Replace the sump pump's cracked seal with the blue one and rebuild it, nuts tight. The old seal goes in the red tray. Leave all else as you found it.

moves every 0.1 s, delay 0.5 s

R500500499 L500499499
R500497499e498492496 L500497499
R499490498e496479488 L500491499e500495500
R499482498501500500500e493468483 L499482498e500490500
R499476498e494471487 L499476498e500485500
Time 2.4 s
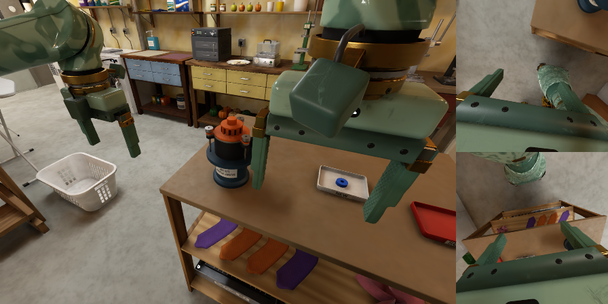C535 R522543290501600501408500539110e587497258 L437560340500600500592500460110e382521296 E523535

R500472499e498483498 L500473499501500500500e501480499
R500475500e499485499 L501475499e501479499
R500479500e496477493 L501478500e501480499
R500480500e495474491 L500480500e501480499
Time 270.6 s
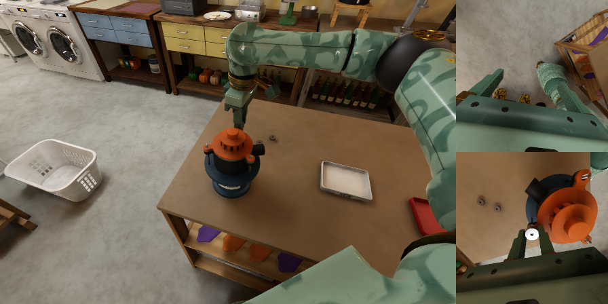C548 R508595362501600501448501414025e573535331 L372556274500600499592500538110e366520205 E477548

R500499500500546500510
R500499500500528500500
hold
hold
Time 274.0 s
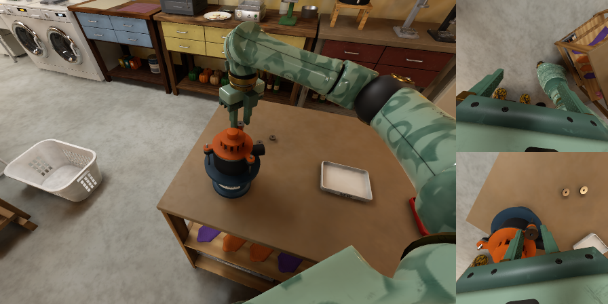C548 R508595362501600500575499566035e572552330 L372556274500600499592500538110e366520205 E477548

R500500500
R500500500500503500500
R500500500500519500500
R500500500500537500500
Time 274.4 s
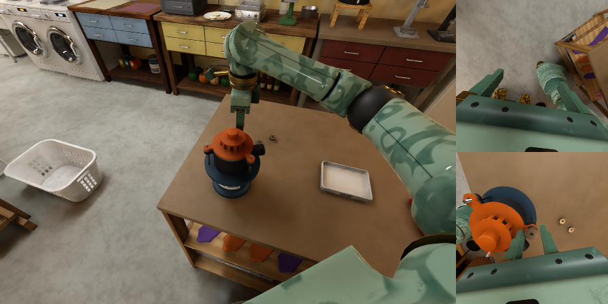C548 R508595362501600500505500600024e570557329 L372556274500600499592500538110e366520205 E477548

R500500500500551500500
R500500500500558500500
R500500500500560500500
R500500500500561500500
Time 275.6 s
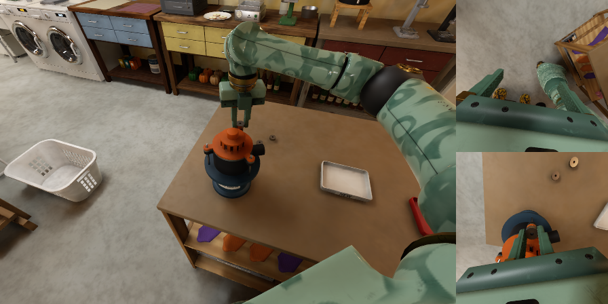C548 R508595362501600500600499502023e573547330 L372556274500600500592500538110e366520205 E477548

R501499500500561500500
R501499500500561500500
R501499500500561500500
R500499500500561500500
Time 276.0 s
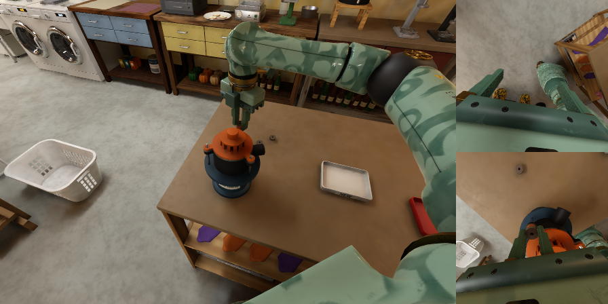C548 R508595362501600500572500430023e574541331 L372556274500600500592500538110e366520205 E477548

R500499500500561500500
R500499499500561500500
R500499499499561500500
R500499499499560500500
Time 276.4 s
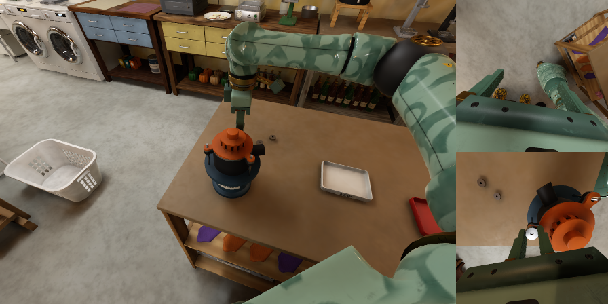C548 R508595362501600501479501402023e574536331 L372556274500600499592500538110e366520205 E477548

R500499499500554500500
R500499499500546500511
R500499499500528500500
hold
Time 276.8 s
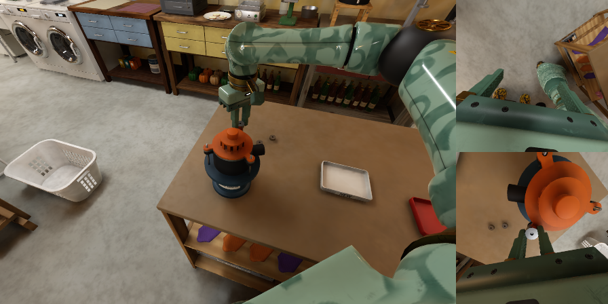C548 R508595362501600501410501455023e573531331 L372556274500600499592500538110e366520205 E477548

R500499500500501500500
hold
hold
hold
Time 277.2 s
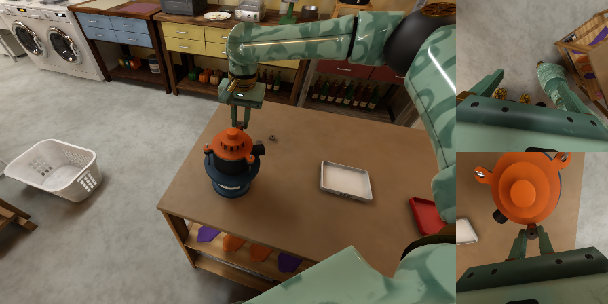C548 R508595362501600500405501532023e572526330 L372556274500600499592500538110e366520205 E477548

R501500499500481500500
R501500499500462500500
R501500500500449500500
R500500500500442500500
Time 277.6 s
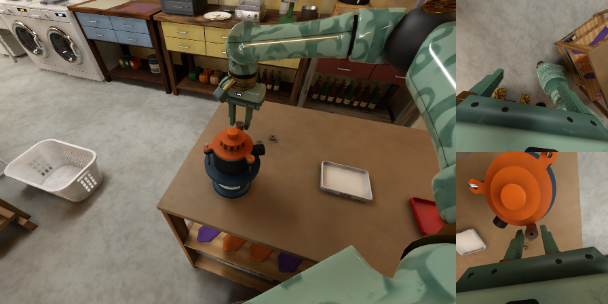C548 R508595362501600500409501541034e572525330 L372556274500600499592500538110e366520205 E477548

R500500500500439500500
R500499500500439500500
R501499500500439500500
R501500499500439500500
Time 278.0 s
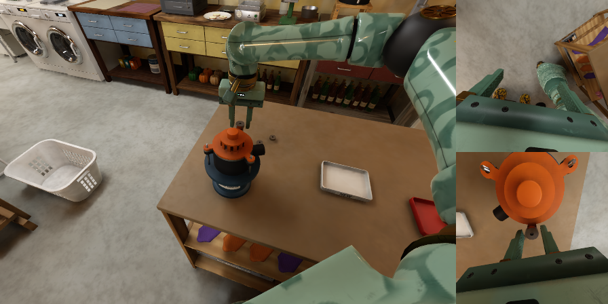C548 R508595362501600500400501506034e572527330 L372556274500600499592500538110e366520205 E477548

R500500499500439500500
R500500500501440500500
R500500500501440500500
R501500499500439500500
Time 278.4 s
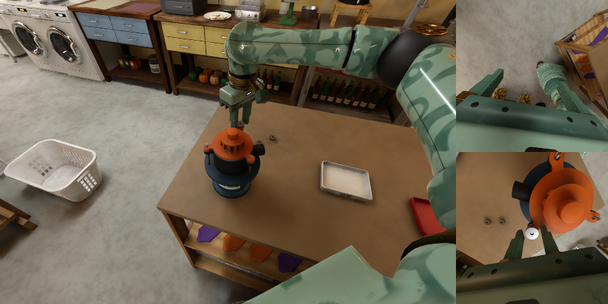C548 R508595362501600500433501426034e573533331 L372556274500600499592500538110e366520205 E477548

R501500499500439500500
R500500500500439500500
R500499500500439500500
R500499500500439500500
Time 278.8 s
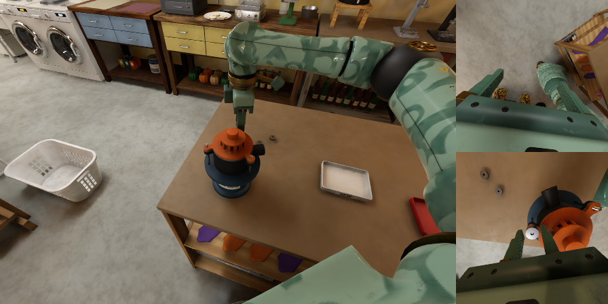C548 R508595362501600501516501401034e573539331 L372556274500600499592500538110e366520205 E477548

R500500500500439500500
R500500500500439500500
R500500499500439500500
R500500499501439500500
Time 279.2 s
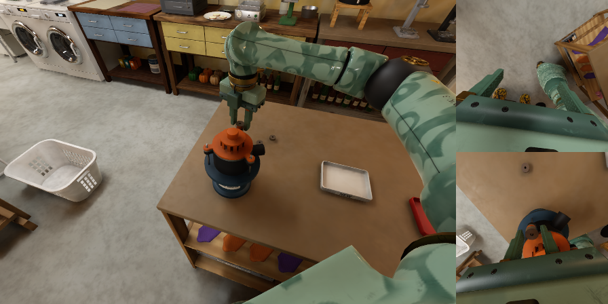C548 R508595362501600500587499451034e573544330 L372556274500600499592500538110e366520205 E477548

R501500499501439500500
R501500500500440500500
R500499500499445500500
R500499500500454500478
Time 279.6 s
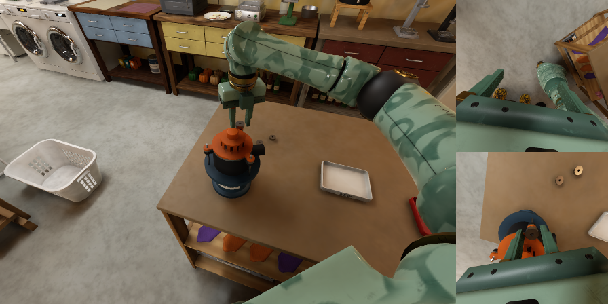C548 R508595362501600500593499538034e572549330 L372556274500600499592500538110e366520205 E477548

R500500500500473500500
R501500500500491500500
hold
R500500500500503500500
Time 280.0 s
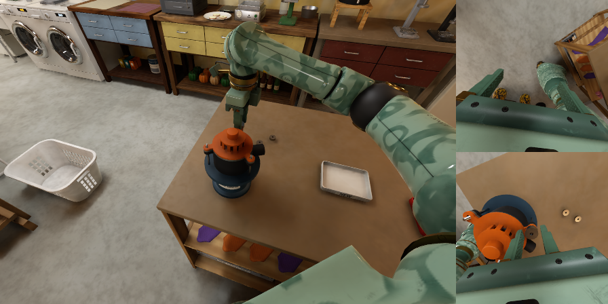C548 R508595362501600501529499596034e571555329 L372556274500600499592500538110e366520205 E477548

R500500500500518500500
R500500500500536500500
R501500500500549500500
R501500500500555500500
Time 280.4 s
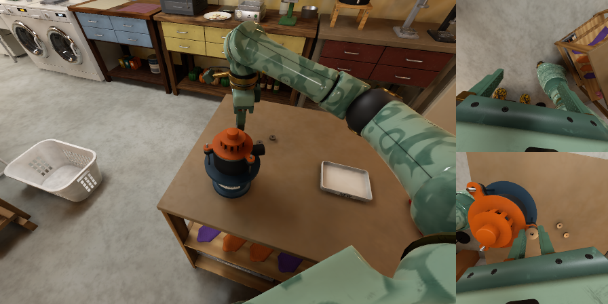C548 R508595362501600500496500600024e570558329 L372556274500600500592500538110e366520205 E477548

R501500500500558500500
R500500500500560500500
R500500500500560500500
R500500500500559500500
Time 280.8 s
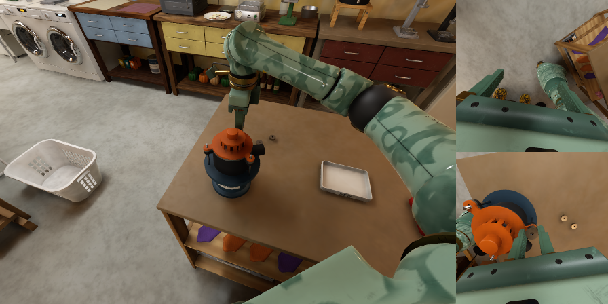C548 R508595362501600500523500597024e571556329 L372556274500600500592500538110e366520205 E477548

R500500500500559500500
R500500500499559500500
R500500500499559500500
R500500500500559500500
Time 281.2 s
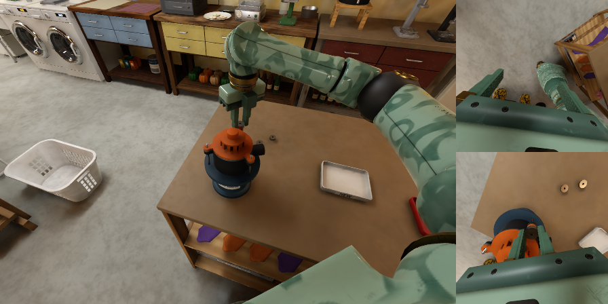C548 R508595362501600501592499538024e572550330 L372556274500600500592500538110e366520205 E477548

R501500500500559500500
R501500500500559500500
R500500500500560500500
R500500500500560500500
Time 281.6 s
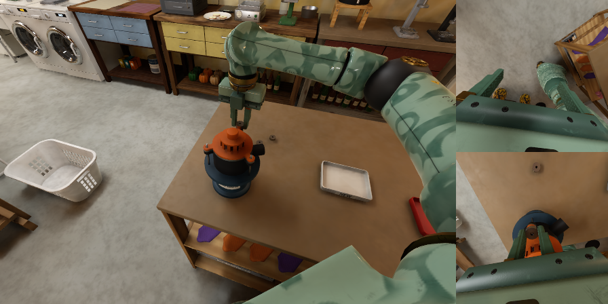C548 R508595362501600501589499454024e573544330 L372556274500600500592500538110e366520205 E477548

R500500500500559500500
R500500500500559500500
R500500500500559500500
R500500500500559500500
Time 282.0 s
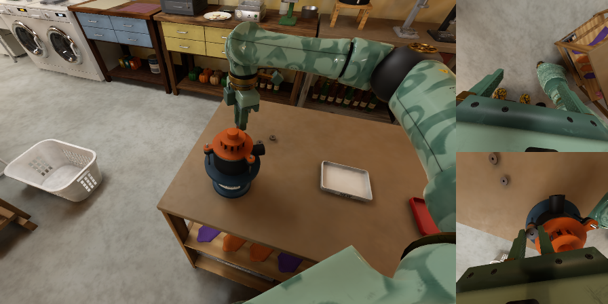C548 R508595362501600501522501402024e574539331 L372556274500600500592500538110e366520205 E477548

R500499500500559500500
R500499499500559500500
R500499499500555500500
R500499499500549500500
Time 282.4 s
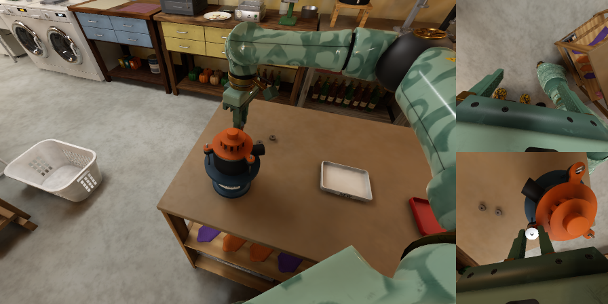C548 R508595362501600501439501421024e573534331 L372556274500600500592500538110e366520205 E477548

R500498499500539501500
R500498500500530501500
R500497500500524500500
R500497500500520500500
